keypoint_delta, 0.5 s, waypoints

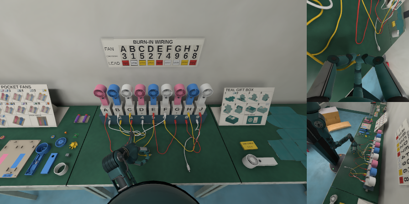R -32 690 272, 71 67 21, 57 -38 -72, 2, tips 0 -12 151, 1 1 145, -12 7 151. Base. Head 0 46. Camera 757, 0 72 70, 100 0 0

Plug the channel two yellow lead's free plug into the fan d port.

R507465532436492588456488604t499520488i494496496m523481481 B500500500
